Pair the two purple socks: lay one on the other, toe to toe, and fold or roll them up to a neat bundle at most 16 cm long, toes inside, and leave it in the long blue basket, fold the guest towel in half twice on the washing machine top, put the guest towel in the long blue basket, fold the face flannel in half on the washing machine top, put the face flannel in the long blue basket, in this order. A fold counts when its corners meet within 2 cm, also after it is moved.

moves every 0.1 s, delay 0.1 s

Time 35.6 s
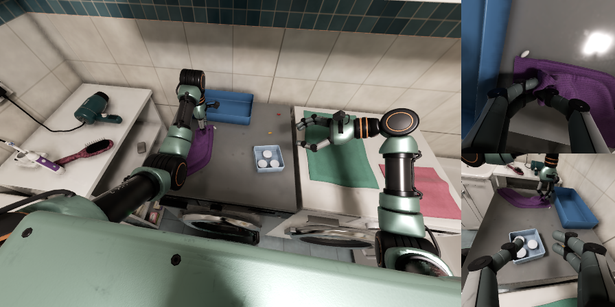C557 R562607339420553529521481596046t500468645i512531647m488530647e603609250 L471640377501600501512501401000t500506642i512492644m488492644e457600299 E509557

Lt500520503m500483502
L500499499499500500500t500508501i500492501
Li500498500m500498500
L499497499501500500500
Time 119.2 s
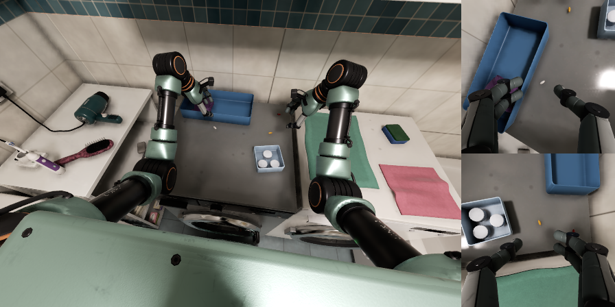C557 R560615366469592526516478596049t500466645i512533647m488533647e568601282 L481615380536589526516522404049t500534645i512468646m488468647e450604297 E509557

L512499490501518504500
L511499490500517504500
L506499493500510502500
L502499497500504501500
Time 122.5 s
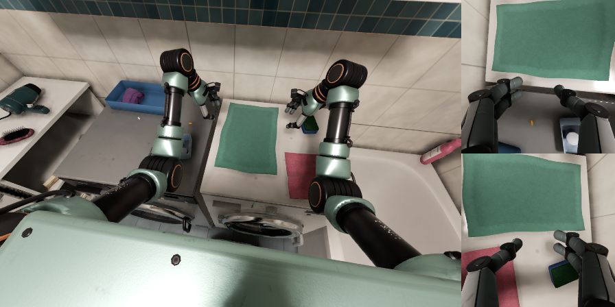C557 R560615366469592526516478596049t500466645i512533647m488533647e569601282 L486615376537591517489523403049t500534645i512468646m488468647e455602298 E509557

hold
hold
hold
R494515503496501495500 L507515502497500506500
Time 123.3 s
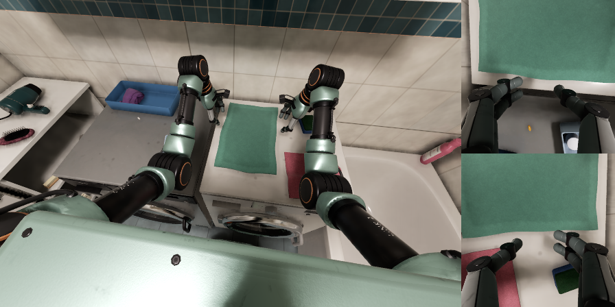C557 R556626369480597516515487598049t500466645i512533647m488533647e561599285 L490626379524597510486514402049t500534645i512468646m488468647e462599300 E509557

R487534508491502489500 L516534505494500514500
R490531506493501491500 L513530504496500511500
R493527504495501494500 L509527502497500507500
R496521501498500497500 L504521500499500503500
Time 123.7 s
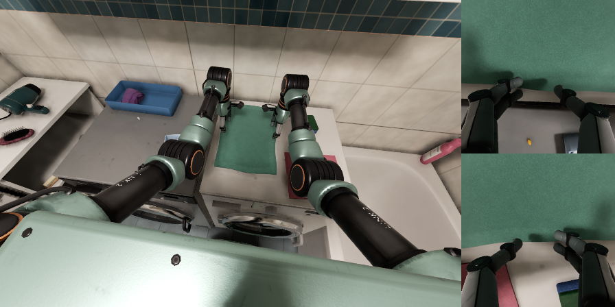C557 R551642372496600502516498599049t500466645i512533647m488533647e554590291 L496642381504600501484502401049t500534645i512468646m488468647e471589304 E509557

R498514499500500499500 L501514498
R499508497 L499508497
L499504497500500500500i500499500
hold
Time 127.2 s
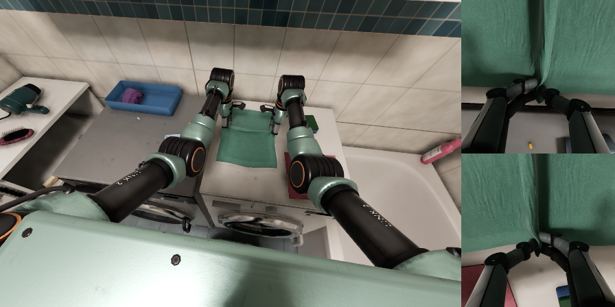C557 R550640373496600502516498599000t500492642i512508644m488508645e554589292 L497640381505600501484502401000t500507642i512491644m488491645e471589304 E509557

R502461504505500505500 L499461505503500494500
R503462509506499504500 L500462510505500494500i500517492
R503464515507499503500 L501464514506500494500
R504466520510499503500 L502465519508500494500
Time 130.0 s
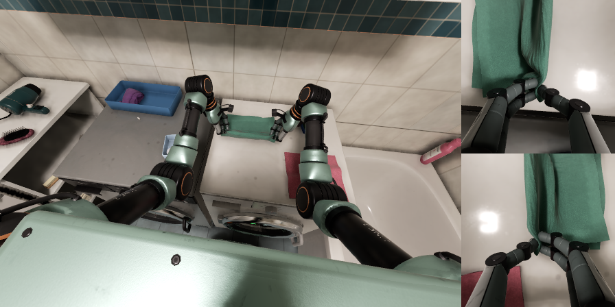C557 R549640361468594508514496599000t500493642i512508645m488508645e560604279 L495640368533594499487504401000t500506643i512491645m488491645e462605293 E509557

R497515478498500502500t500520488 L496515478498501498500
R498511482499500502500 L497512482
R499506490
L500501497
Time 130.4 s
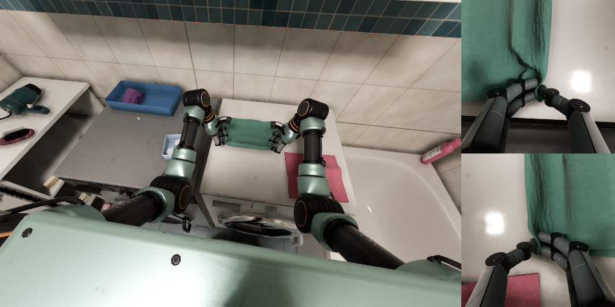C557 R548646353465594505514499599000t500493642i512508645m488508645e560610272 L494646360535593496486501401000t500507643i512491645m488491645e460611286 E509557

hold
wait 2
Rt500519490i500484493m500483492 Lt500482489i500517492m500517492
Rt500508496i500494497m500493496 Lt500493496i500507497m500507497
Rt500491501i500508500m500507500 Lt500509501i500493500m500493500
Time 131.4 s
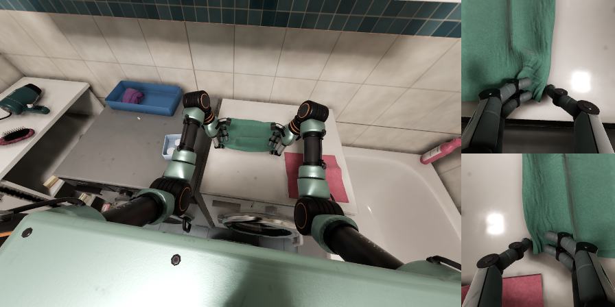C557 R548647352465594505514500599025t500478645i512521646m488518645e560611272 L494647359535594496486501401025t500523645i512479646m488481645e460611285 E509557

Rm500510501 Lt500501500i500499501m500491502
R500495501t500501500m500507501 L500495501t500499500
R501482505 L500482505i500501500
R504470510502500499500t500493500i500507500m500511501 L499471511501500500500t500507500i500493500m500489500
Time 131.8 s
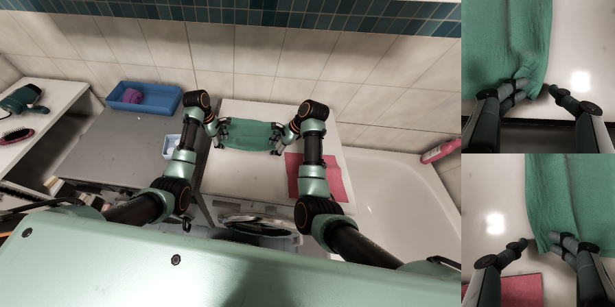C557 R548645352465594505514500599033t500475646i512523647m488528646e560610272 L494645360535594496486501401034t500525646i512476647m488472647e460611286 E509557

R509466516504500498500t500488500i500513500 L496466518504500501500t500512500i500487500m500490500
R515467521506500496500m500506500 L491467524507500502500m500494499
R522470527509500494500t500493500 L487471531510500503500
R522477525509500494500 L486477531510500503500
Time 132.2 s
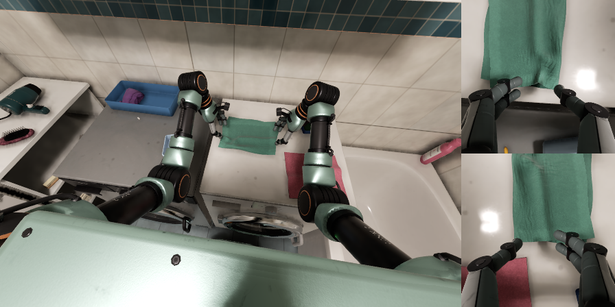C557 R553632360469594512514492599053t500465646i512534647m488537647e562605278 L491632369533594503486508401053t500535646i512466647m488464647e460606293 E509557

R513488514506500497500m500499500 L492487518506500501500
hold
L500499498
hold
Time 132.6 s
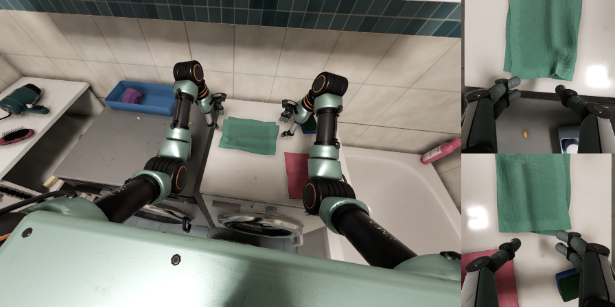C557 R558627366473594518513485598055t500463646i512536647m488536647e565602282 L488627376532594509486514402055t500537646i512464647m488464646e458602297 E509557

hold
hold
hold
L501500499
hold
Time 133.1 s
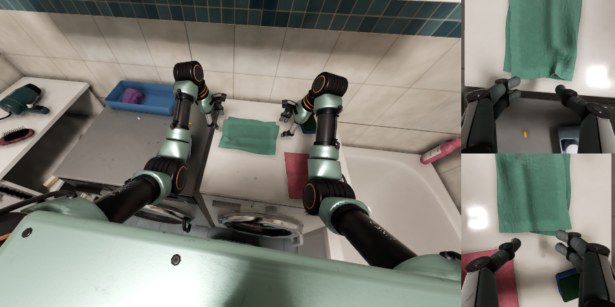C557 R558628366473594518514485598055t500463646i512536647m488536647e565602282 L488627376532594509486514402055t500537646i512464647m488464646e458602297 E509557

hold
hold
R494509491505499504500 L503509491505501495500
R488519483511497508500 L506519483509502489500
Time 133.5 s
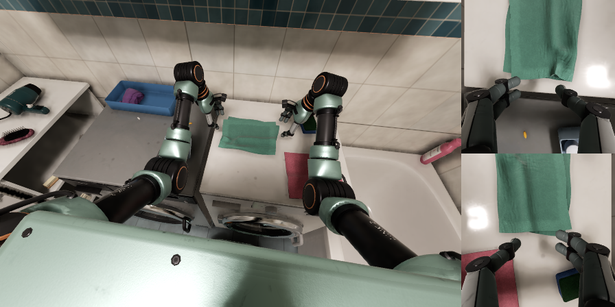C557 R557628366472594519513484598055t500463646i512536647m488536647e565602282 L489628376532594510486516402056t500537646i512464647m488464646e458602297 E509557

R485524478514497510500 L508524478511503487500
R485522480514497509500 L508522479511503487500
R490523485510498506500 L505522485507502491500
R495523492506499504500 L503523492504501494500
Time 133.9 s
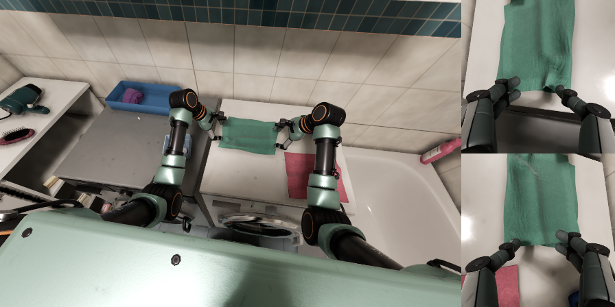C557 R551638359459585535512467594055t500463646i512536647m488536647e565614266 L492638368549584522487533406056t500537646i512464647m488464646e453614283 E509557

R498519498 L502519498
R499515498 L500515498
R498508492 L498507493
R497502486 L497503486
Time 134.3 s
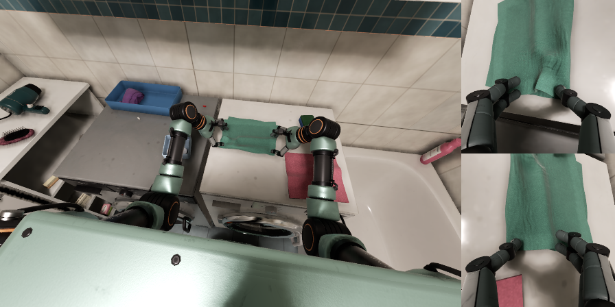C557 R550645357457582537513465593054t500465645i512536647m488536647e565618259 L493645367552582524487535407054t500535645i512464647m488464646e451617277 E509557

R496502483t500497500 L497502483t500503500
R496501483t500495501 L496502483
R496502483t500494501 L496501483t500506501
R497501485t500493501 L496501484t500507501
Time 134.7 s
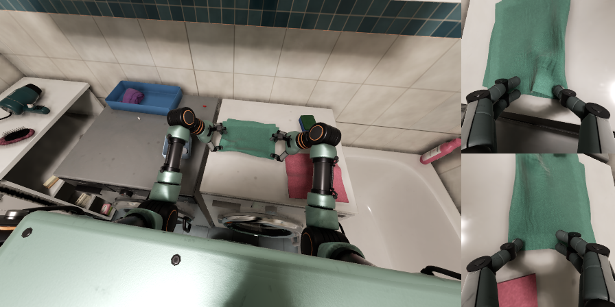C557 R549645351457582538513464593052t500467645i512536647m488536647e563620254 L492645361552582524488535407052t500533645i512464647m488464646e450619272 E509557

R498501489t500493501 L497501489
Rt500492501 Lt500508501
R500502498
Rt500493500 L500502499t500507501
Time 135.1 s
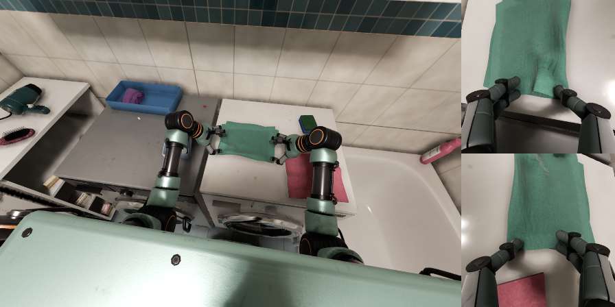C557 R548645348457582538513464593054t500465645i512536647m488536647e562621251 L491645358552582524487535407054t500535645i512464647m488464646e450621269 E509557

Rt500493500 Lt500507501
R500501498t500489500i500503499m500503499 L500500498t500507501
R500494499t500479500i500512500m500512500 L500489500t500508501
R501488500499500500500t500469498i500520500m500520500 L500479503500499501500
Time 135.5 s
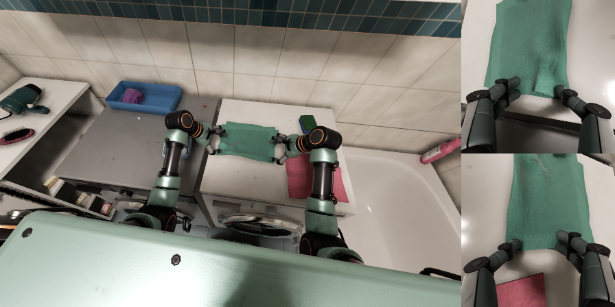C557 R548644348457582537513465593059t500461645i512537647m488537647e562621251 L491644358552582524487535407056t500537646i512464647m488464646e450621269 E509557

R502490503497501500500t500465496i500524500m500525500 L501481513501499502500t500503500
R503495506494502500500t500470493 L501489522501499503500t500496499
R502499508493502500500t500494500i500510499m500510499 L502496527500499504500t500495499
R502500508493502501500t500508503 L502499528500499504500t500495500
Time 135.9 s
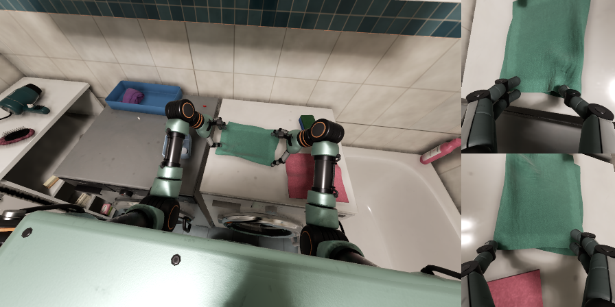C557 R549642350458584533515471594121t500423641i512561647m488562647e563619255 L491638365549584525487535407060t500541646i512464647m488464646e452618275 E509557

R502501508493502501500t500513505 L502499527501498504500
R503501507493502500500 L501499526501498504500
R503501507494503500500 L501499526500499504500
R502501507494503500500 L501500527500499504500
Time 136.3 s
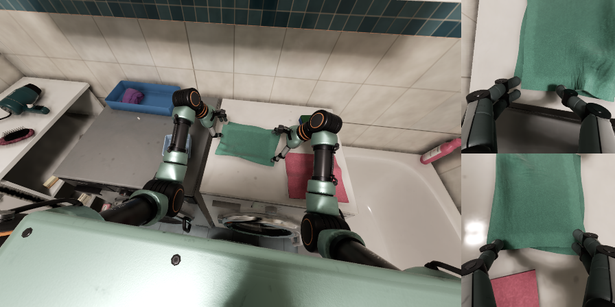C557 R550642353458587525518481597111t500435646i512563647m488563647e564616262 L492639376543586526487534407056t500537646i512464647m488464646e455612285 E509557

R502501507493502500500t500501500 L502499527501498504500
R503501508493502500500 L502499526501498504500
R503501508493502500500 L502499526501498504500
R503501507494502500500 L501500526501498504500
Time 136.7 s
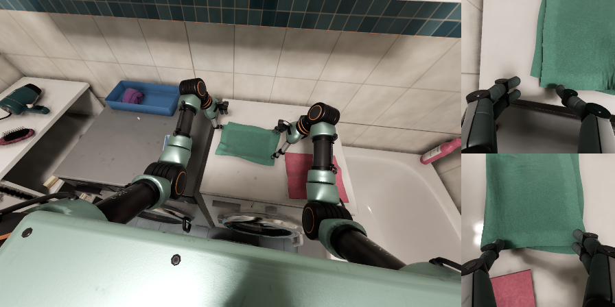C557 R551643357458589518521491597110t500436646i512563647m488563647e565612269 L492639388538589527487533407056t500537646i512464647m488464646e457605294 E509557

R502501505495502500500 L501504519500499503500
R501502502497502500500 L501508512
R500503500 L500509505501500501500
R500503499500500500500 L499508501
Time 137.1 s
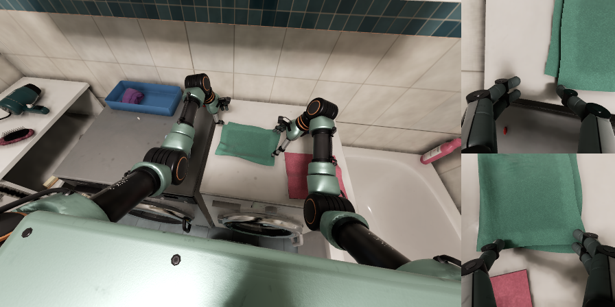C557 R552645359459590513524497597110t500436646i512563647m488563647e566609273 L493642396534590527487533406056t500537646i512464647m488464646e458597302 E509557

L500505498
hold
hold
hold
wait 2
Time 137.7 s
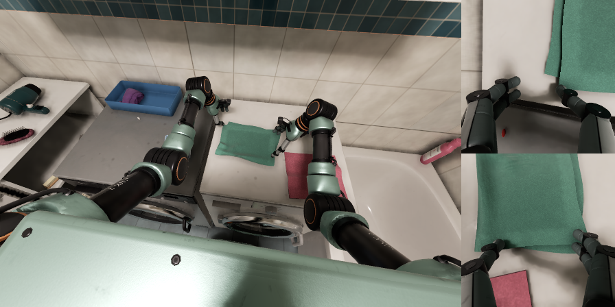C557 R552645359459590513524497597110t500436646i512563647m488563647e566609274 L493644396534590528487534407056t500537646i512464647m488464646e458597302 E509557

L499498498
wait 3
R499499491500503500500 L503499497
R499499484500505500500 L505500495
R499501487500504500500 L504501495
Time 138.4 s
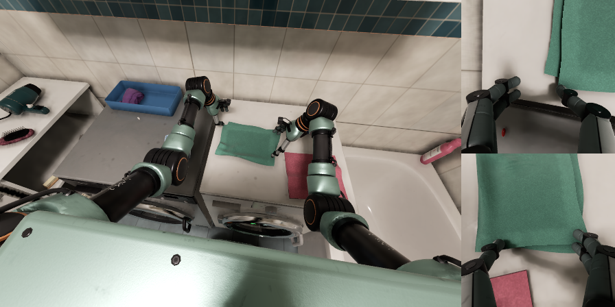C557 R552645357459590513525497597110t500436646i512563647m488563647e566610272 L493644396534590528487534407056t500537646i512464647m488464646e459598301 E509557

R499503494 L501502497
R499505499 L500504499
R500506500 L500505500
hold
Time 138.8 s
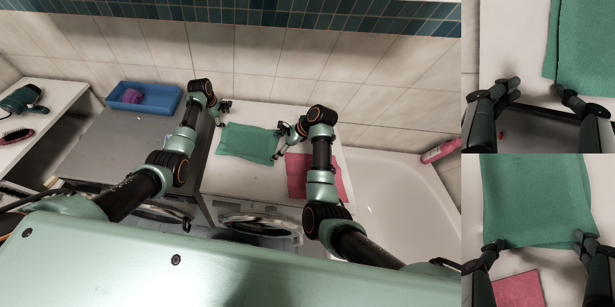C557 R551647355459590515529497596110t500436646i512563647m488563647e565612269 L494645395534590528487534407056t500537646i512464647m488464646e459598301 E509557

Rt500498500i500503500m500503500
R500502498t500497500 L500502501t500501500
R499502498500500500500t500495500i500504500m500505500 L501502503
R499501497t500495499m500504500 L502501505
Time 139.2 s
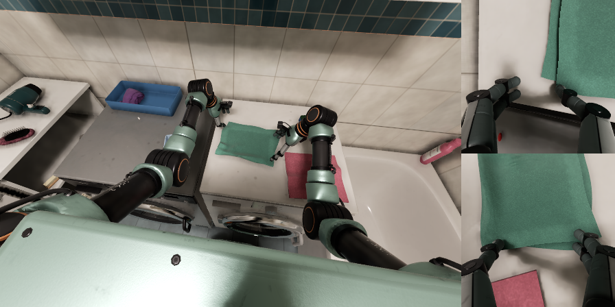C557 R552647355459590515529498596113t500435646i512565647m488565647e565612269 L494645396534590527487533407055t500536646i512464647m488464646e459598302 E509557

R499501497500501500500t500494499i500503500m500505500 L503501505
R499502496t500494499m500505500 L503501505t500502500
R499501496t500493499i500503500m500505500 L503501504
R498501496t500493499i500503500m500505499 L503501504
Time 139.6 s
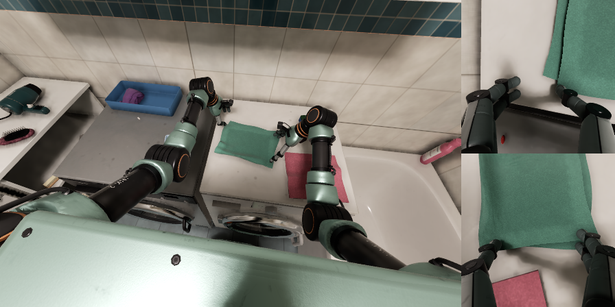C557 R551647354459590515530498595122t500430645i512569646m488570647e565613268 L495645398534590527487533407056t500537645i512464647m488464646e460595304 E509557

R498501496t500492498i500503500m500506499 L503501504
R499501496t500493498i500503500m500506499 L502502505
R499501497500500500500t500496499 L502502504
L501501502
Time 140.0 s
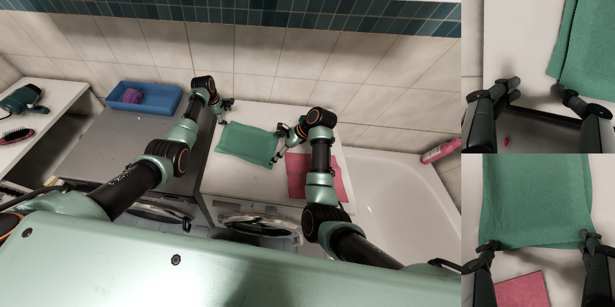C557 R551647353459590515530498595126t500424644i512573646m488576646e565613268 L497645400534590527487533407057t500538645i512464647m488464646e461592306 E509557

Rt500501501m500500499 Lt500500501
Rt500502501m500499500
Rm500499500
R500500499499500500500t500502501m500498500 L500502499
R500498500495501501500t500503501
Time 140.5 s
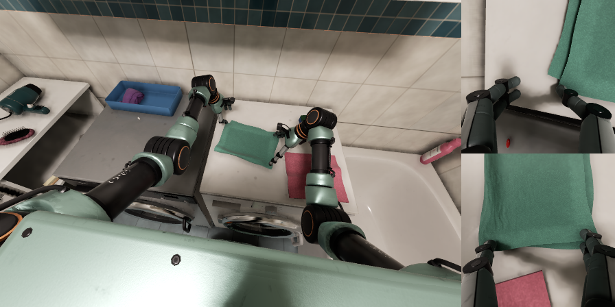C557 R551648353459590515530498595126t500423645i512574646m488577646e564613267 L497645401534590527487533407056t500538646i512464647m488464646e461591307 E509557

R500496501492501503500t500505501i500497500m500495501
R500497502494501502500t500511504i500492503m500490504
R501499502497500501500t500521506i500483505m500481506
R501500502t500532505i500475505m500472507
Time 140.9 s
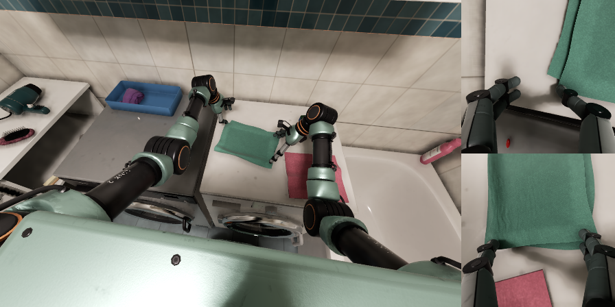C557 R551646353457590508531506595126t500428646i512571647m488575646e566611271 L497645401534590527487533407056t500537646i512464647m488464646e461591307 E509557

R501502501t500525503m500475505
R500503501t500488495i500507496m500501498
R500503501t500480494i500512495m500506496
R500503502498499501500t500482494m500505496
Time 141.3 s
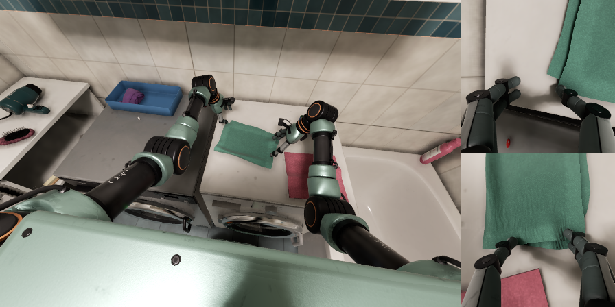C557 R551646355457590508531506595084t500453651i512551651m488559650e566610273 L497645401534590527487533407056t500537646i512464647m488464646e461591307 E509557

R501503502t500500498i500502499m500500499
R500504501503500499500t500499499i500502499m500500499 Lt500501500
R500506499507500497500m500501500
R499506498
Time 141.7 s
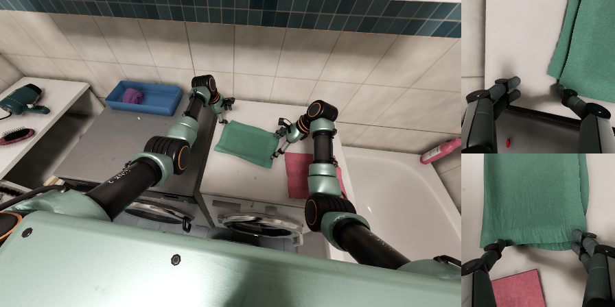C557 R552647356457590509530505595106t500438646i512562647m488562647e566610273 L497645401534590527487533407056t500537646i512464647m488464646e461591307 E509557

Rt500497500i500503500m500504500 Lt500501500
R499503498t500497500i500502500m500504500
Rt500495500i500503500m500506500 L500502499500500500500
R499502497500500500500t500495499i500502500m500505500
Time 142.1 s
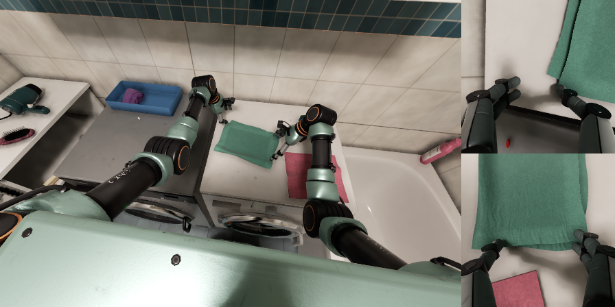C557 R552647355459590513530499595113t500435646i512565647m488564646e565612270 L497645401534590528487533407056t500537645i512464647m488464646e461591307 E509557

R498502496t500494499i500503500m500506500
R498503496t500494499i500503500m500506500
R498502496499501501500t500493499i500503500m500506499 Lt500502500
Rt500493498i500504500m500507499
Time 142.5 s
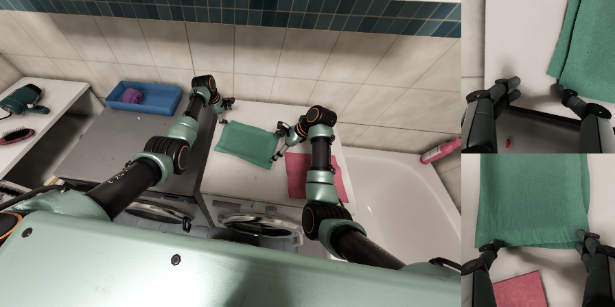C557 R551648354459590514530499595121t500430646i512568647m488569647e565612269 L497645401534590527487533407055t500536645i512464647m488464646e461590307 E509557

R499503497t500493498i500504500m500507498
R499502497i500503500m500507499
R499502497 L500501499
Rt500500501
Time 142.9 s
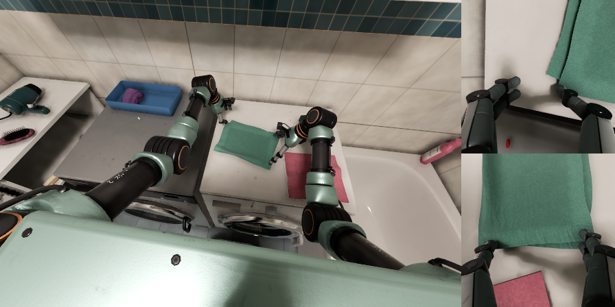C557 R551648353459590514531499595126t500423644i512573646m488576646e565613268 L497645401534590527487533407056t500537645i512464647m488464646e461590307 E509557

Rt500502501m500500499 Lt500502501
Rt500503502m500499500
Rm500498500
R500501499t500503501m500497501 L500501499
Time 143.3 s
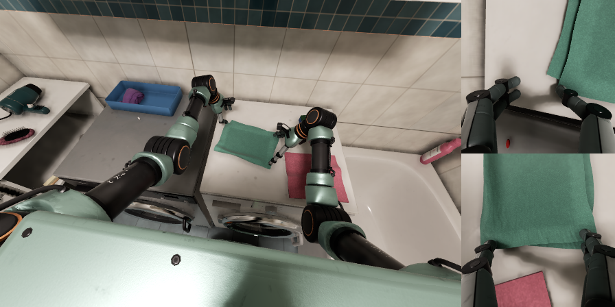C557 R551648353459590514531499595126t500423644i512573646m488578645e565613268 L497645401534590527487533407056t500537645i512464647m488464646e461590307 E509557

R500497499t500503501m500496501 L500497499
R500493499t500503501m500495502 L500493499
R500490499m500495502 L500490499
R499488499t500505501i500495500m500493501 L500489498i500501500
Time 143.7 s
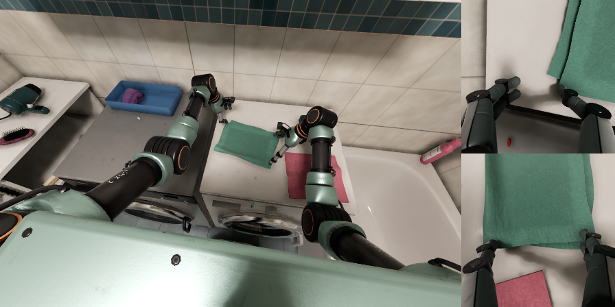C557 R551647352459590513531500595126t500426646i512573646m488576646e565613268 L497644401534590527487533406057t500538646i512464647m488464646e461591307 E509557

R499491501500500498500t500511500i500488500m500487500 L500492495499500501500t500493499i500505499m500505500
R499496503500500497500t500511500i500488500 L500497494498501501500t500497499i500502499m500502500
R499499505499499496500t500509499i500489500m500489500 L500499494497501501500t500492498i500506499m500506499
R499499505499499496500t500506499i500489500m500489500 L499500494497501502500t500501500i500499500m500499500
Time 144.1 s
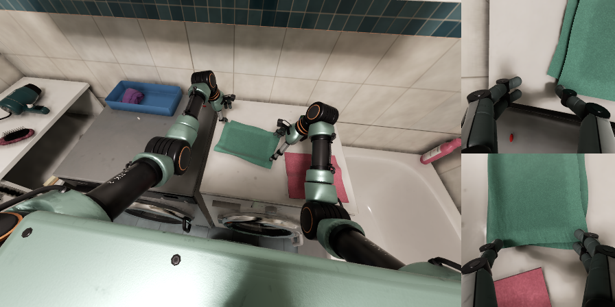C557 R551644353461591513531499595110t500436646i512563647m488563647e564612269 L497641400533591526486532406051t500535645i512467646m488466647e461591307 E509557

R500499505499499496500t500505499i500488500m500488500 L500499493497501502500m500499500
R500499504499500496500t500506500i500489500m500489500 L500499493497501501500t500503501
R499499504499500497500t500507500i500489500m500489500 L500499493497501501500
R499499504499499497500t500508500i500488500m500488500 L499499493497501502500
